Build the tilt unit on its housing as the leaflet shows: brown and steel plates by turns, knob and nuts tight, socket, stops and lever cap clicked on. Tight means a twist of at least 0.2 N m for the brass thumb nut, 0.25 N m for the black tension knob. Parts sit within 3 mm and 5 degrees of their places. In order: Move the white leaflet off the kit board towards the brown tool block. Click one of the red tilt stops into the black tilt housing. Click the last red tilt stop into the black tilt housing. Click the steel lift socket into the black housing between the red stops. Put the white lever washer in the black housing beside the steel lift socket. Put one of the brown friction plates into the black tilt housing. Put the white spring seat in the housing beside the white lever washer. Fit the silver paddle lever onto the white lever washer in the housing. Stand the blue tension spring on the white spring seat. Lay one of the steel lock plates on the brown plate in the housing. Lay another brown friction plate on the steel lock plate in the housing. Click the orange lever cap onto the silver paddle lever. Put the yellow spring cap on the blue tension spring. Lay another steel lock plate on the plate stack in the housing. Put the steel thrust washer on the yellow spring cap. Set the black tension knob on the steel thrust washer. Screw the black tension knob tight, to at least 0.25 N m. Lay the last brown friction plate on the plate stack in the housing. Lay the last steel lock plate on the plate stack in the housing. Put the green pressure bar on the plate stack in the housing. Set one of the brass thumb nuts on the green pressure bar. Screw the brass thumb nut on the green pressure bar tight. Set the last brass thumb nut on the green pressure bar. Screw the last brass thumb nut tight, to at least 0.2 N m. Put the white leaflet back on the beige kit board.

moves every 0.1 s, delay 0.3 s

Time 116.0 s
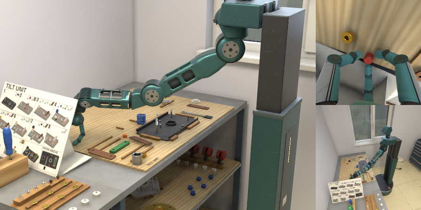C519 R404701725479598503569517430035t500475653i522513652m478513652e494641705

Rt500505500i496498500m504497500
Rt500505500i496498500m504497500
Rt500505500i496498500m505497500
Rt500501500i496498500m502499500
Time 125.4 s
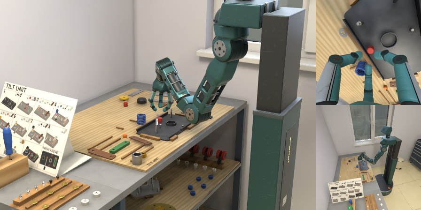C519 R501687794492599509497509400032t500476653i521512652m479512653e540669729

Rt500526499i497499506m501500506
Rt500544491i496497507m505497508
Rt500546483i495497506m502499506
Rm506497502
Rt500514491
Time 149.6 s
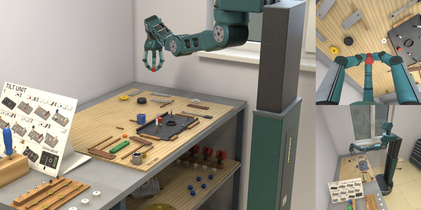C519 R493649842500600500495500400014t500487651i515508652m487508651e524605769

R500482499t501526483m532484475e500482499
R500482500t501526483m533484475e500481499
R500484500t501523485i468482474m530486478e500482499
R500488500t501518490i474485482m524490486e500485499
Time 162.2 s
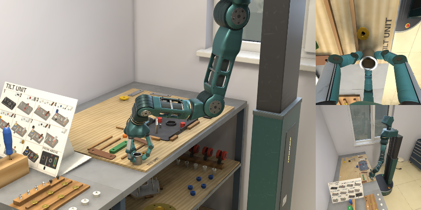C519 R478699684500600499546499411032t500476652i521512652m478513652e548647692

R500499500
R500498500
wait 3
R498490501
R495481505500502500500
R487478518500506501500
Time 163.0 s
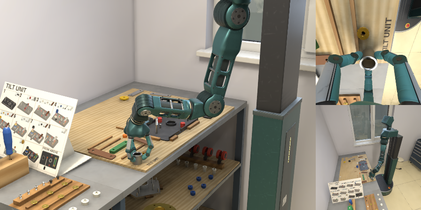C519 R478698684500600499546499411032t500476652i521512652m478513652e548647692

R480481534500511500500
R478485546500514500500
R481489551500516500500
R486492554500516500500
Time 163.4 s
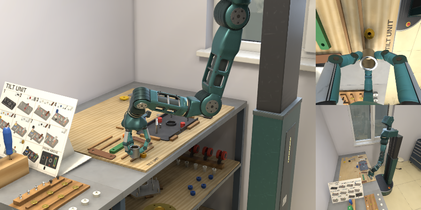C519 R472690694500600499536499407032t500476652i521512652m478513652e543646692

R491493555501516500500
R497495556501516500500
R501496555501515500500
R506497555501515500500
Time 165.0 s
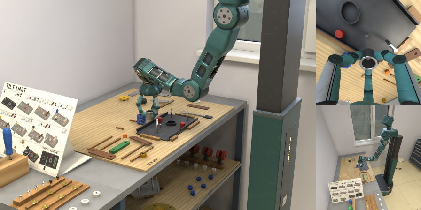C519 R497687778499600500449499414032t500476652i521512652m478513652e537641721

R535509512501510500500
R520506505500506500500
R507502501
R500500500
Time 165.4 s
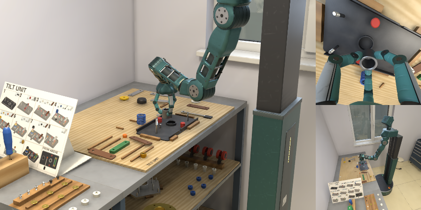C519 R512690786499600500436499423032t500476652i521512652m478513652e544643723

hold
hold
hold
R501506499501500499500
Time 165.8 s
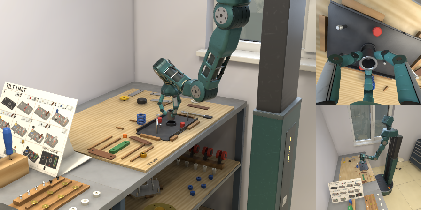C519 R514690786499600500434499425032t500476652i521512652m478513652e545643723

R501512499
R500513498i465481476m535481476
R500508499i465481476m535481476
R500506500i465481476m535481476
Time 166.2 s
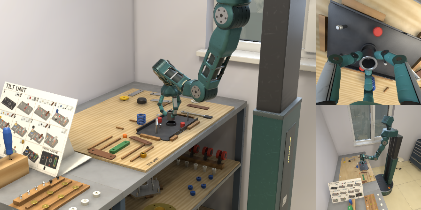C519 R514694786500600500434500425032t500476652i521512652m478513652e545643722

R500505500i465481476m535481476
Ri465481476m535481476
Ri465481476m535481476
Ri465481476m535481476
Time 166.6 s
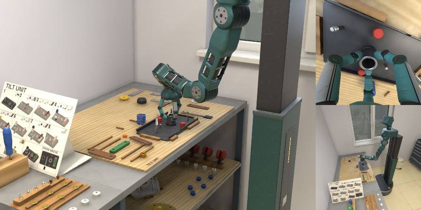C519 R514696786500600501434500425032t500476652i521512652m478513652e545643722

Ri465481476m535481476
R500502500i465482476m535481476
R500506500i465482476m535481476
R500510500i465482476m535481476
R499512500i465482476m535481476
R499513500i465482476m535481476
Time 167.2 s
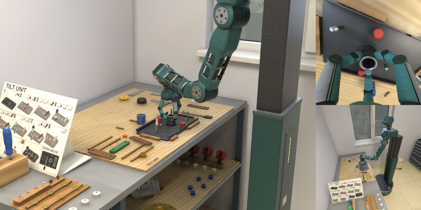C519 R514697786500600501434501425031t500477652i521512652m478512652e545643722

R499511500i465482476m535482476
hold
hold
R500505500
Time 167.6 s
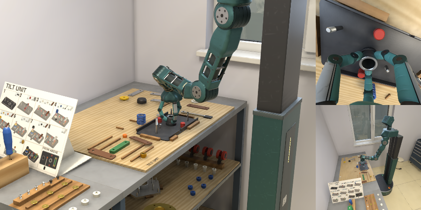C519 R514698786500600501434501425031t500476651i521512651m479512651e545643722

R500502500
R499499500
R499496500
R500495500
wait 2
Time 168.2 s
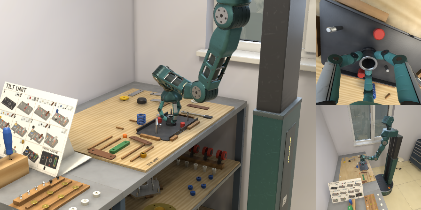C519 R514698786500600500434500425031t500476652i521512652m479512651e545644722

R499498500t500521490i473484484m527484484
R499500500t500508497i490494496m510494496
Rt500499500i500500501m499500500
Rt500499500i501500500
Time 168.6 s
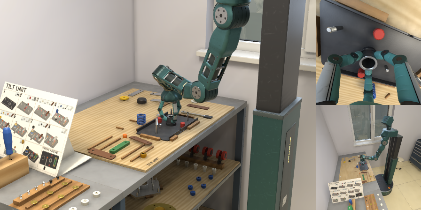C519 R514698786500600500434500425032t500476652i521512652m478512652e545643722

R500501500t500499499i501501499m499501499
Rt500499500i501501499m499501500
Rt500495500i505503499m496503500
Rt500494500i505503500m495503500
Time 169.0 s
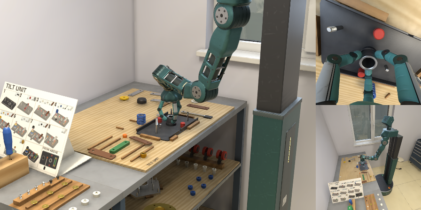C519 R514698786500600501434500425037t500473652i523513653m477513652e545643722

Rt500496500m497502500
hold
hold
Rm499500501
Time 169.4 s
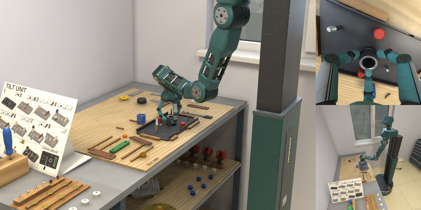C519 R514698786500600501434500425047t500468652i528516652m472516652e545643722

hold
R500501500
hold
R500500500t500499501
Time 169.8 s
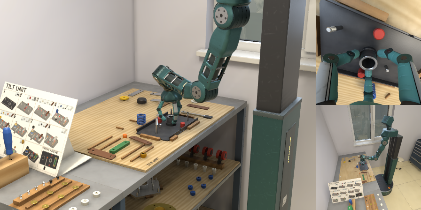C519 R514698786500600501434500425048t500468652i528516652m471516653e545643722

hold
hold
R500487500
R500475500
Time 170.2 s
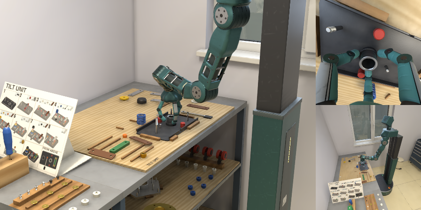C519 R514698786500600501434500425049t500467653i528516652m471517653e545643722

R500469500
R500471500
R500481500
hold
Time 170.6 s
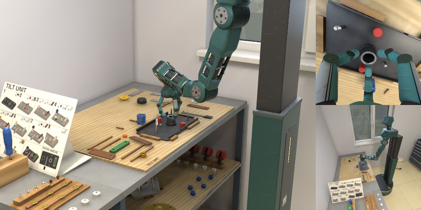C519 R514690786500600501434500425049t500467653i528516652m471517653e545643723

hold
hold
Rt500504500i499500501m501499501
Rt500517502i496498503m504498504
Rt500539498i496498508m508495507
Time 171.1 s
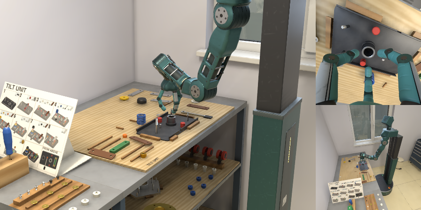C519 R514685786500600500434500425049t500467653i528516652m471517653e544643723

Rt500554487i490494508m510494507
Rt500547482i490494505m509495504
Rt500528485i492495501
Rm505497500
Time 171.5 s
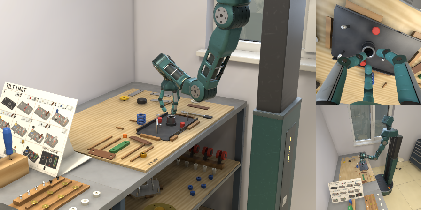C519 R514685786500600501434500425025t500506652i526515660m476514660e544643723

Rt500502498i497498499m504498499
Rt500494504i490494490m511494490
Rt500478513i494496476m504497474
Rt500471514i501501460m499500459
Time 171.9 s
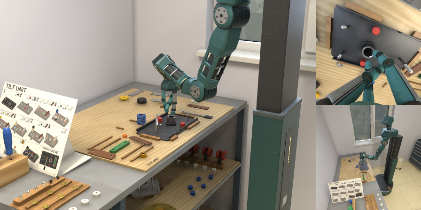C519 R514685786500600501434500425032t500533637i518510661m484510662e544643723

Rt500476510i509505462m491505463
Rt500478511i506503477m497502475
Rt500486508i502501487m498501487
Rt500495502i502501496m497502497
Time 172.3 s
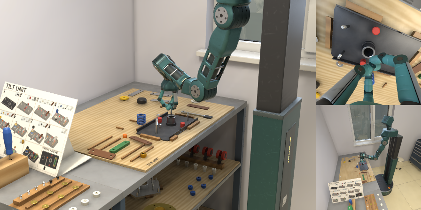C519 R514685786500600500434500425011t500509649i515509619m486508620e544643723

hold
R495495503501497500500m499501499
R485486508503493501500
R472481515506487503500
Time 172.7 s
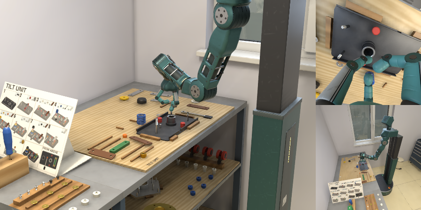C519 R514685786500600501434500424010t500500653i517510613m483510613e544643723

R461481520508483505500
R455484521509480505500
R452485520510479505500
R451486518510479505500
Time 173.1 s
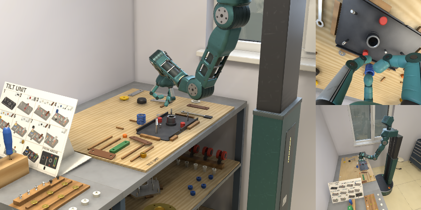C519 R503678792496600508448504415010t500500653i517510612m483510613e540641726

R450485516510480505500
R450485514510480505500
R449485512511480504500
R449485510511481504500
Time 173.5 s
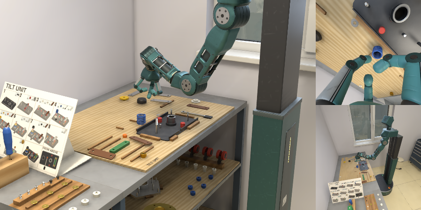C519 R482672800486597518475514404010t500500653i517510612m483510613e533637729

R448483508511481504500
R449482506511482505500
R449481505511482504500
R450481503510483504500
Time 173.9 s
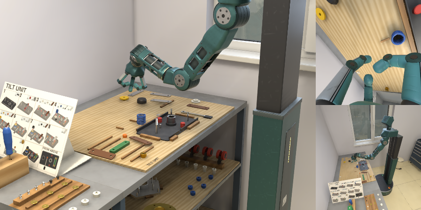C519 R461665804475593527501528404010t500500653i517510612m483510613e525632731

R450478501510483504500
R451477499510484504500
R451475498511485504500
R453473496510485504500
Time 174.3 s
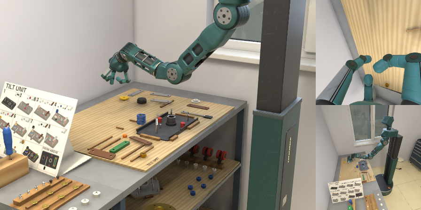C519 R436656806461586533525544414010t500500653i517510612m483510613e517625733

R454471495510486503500
R456468495510487503500
R458466493509487503500
R461463493509488503500
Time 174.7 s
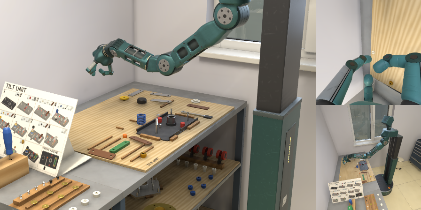C519 R419645805452580536538556426010t500500653i517510612m483510613e508616735

R464460493508490503500
R468456492507491503500
R472453493506492502500
R476451494505493502500
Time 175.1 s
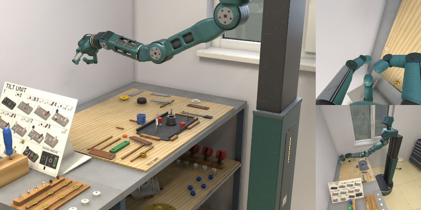C519 R401630802443573537547566441010t500500653i517510612m483510613e500603737

R481449495504495502500
R487449496503496501500
R492449497502498500500
R496461499501499500500
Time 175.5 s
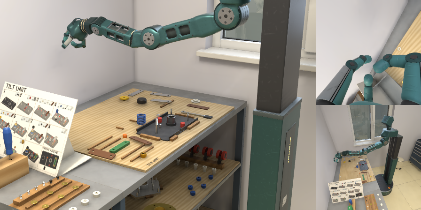C519 R390607799437568536550572452010t500500653i517510612m483510613e494589738

R499480500
hold
hold
hold
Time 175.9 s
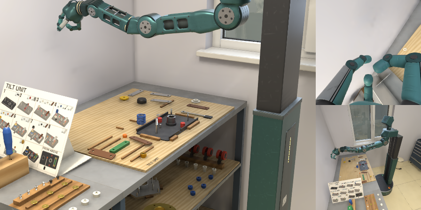C519 R389593798436568536551572454010t500500653i517510612m483510613e491580739

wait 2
R500501500
R500504500e501506499
R500508500e501510500
R500512500e501513499
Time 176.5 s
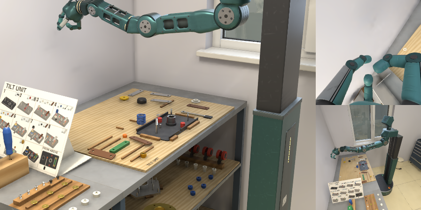C519 R389594799436568536551572454010t500500653i517510612m483510613e491580739

R500514500e500515500
R500518500e500519500
R500521500e500521500
R500523500e500523500
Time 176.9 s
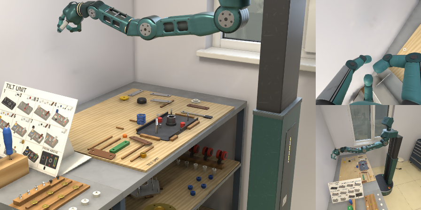C519 R389598799436568536551572454010t500500653i517510612m483510613e491585739

R500526500e501525500
R500529500e501527500
R500527500e501525500
R500525500e500524500
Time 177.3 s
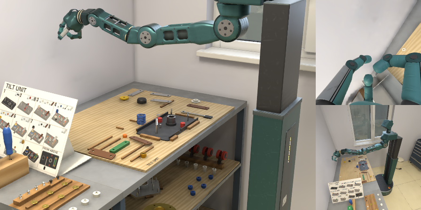C519 R389607799436568536551572454010t500500653i517510612m483510613e491595739

R500522500e500523500
R500523500e500524500
R500523500e500524500
R500523500e500524500
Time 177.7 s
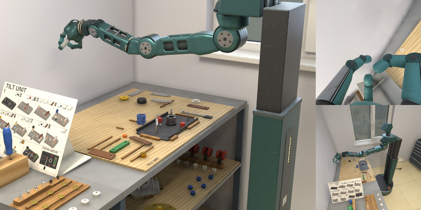C519 R389618799436568536551572454010t500500653i517510612m483510613e492605739

R500523500e500524500
R500523500e500524500
R500523500e500524500
R500524500e500524500
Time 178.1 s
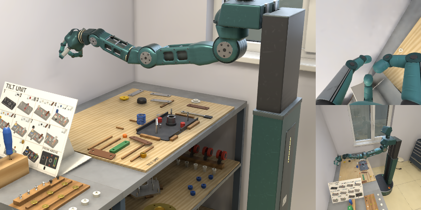C519 R389628799436568536551572454010t500500653i517510612m483510613e492615739

R500524500e500524500
R500525500e500524500
R500523500e500523500
R500523500e500524500
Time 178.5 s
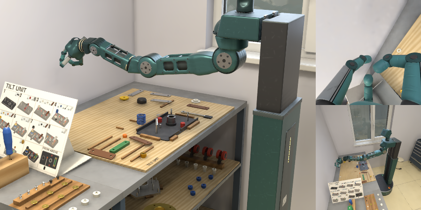C519 R389638799436568536551572454010t500500653i517510612m483510613e492626739

R500523500e500524500
R500524500e500524500
R500524500e500524500
R500523500e500524500
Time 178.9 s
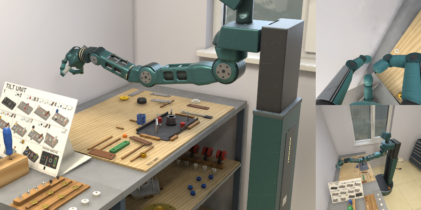C519 R389648799436568536551572454010t500500653i517510612m483510613e492635739

R500523500e500524500
R500523500e500524500
R500523500e500523500
R500523500e500524500
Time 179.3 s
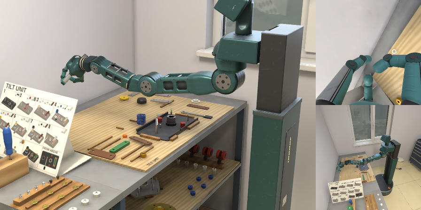C519 R389658799436568536551572454010t500500653i517510612m483510613e492646739

R500523500e500524500
R500523500e500524500
R500524500e500524500
R500523500e500524500
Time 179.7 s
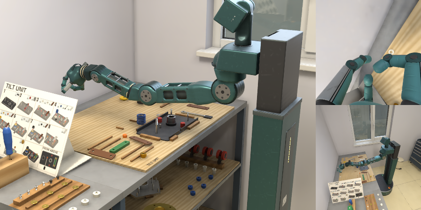C519 R389668799436568536551572454010t500500653i517510612m483510613e492655739

R500523500e500524500
R500523500e500524500
R500524500e500524500
R500523500e500523500
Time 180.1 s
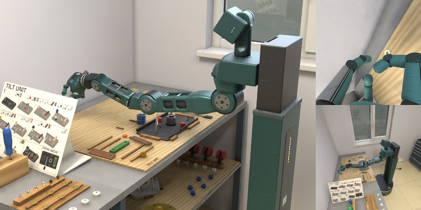C519 R389678799436568536551572454010t500500653i517510612m483510613e492665739

R500520500e500522500
R500517500e500520500
R500513500e500516500
R500510500e500510501
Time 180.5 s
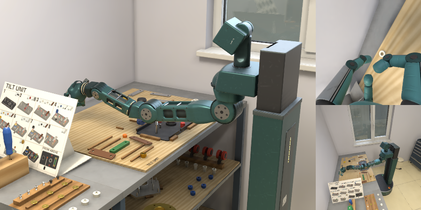C519 R389688799436568536551572454010t500500653i517510612m483510613e491675739

R500506500e501506500
hold
R500502500
hold
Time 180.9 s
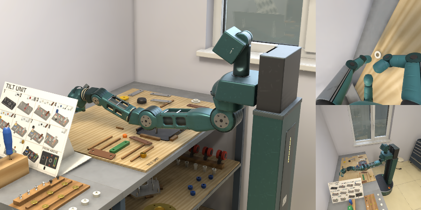C519 R389693799436568536551572454010t500500653i517510612m483510613e491680739

hold
hold
R500502500
R500506500e501508499
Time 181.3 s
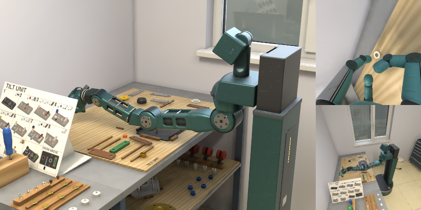C519 R389694799436568536551572454010t500500653i517510612m483510613e491680739

R500509500e501510500
R500506500
hold
hold
hold
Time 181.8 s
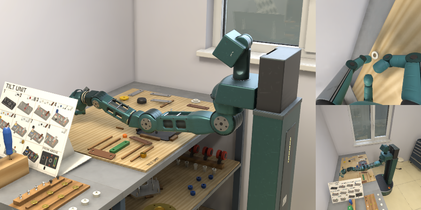C519 R389696799436568536551572454010t500500653i517510612m483510613e491683739

hold
R500510501
R500518502
R500520502
R500514501
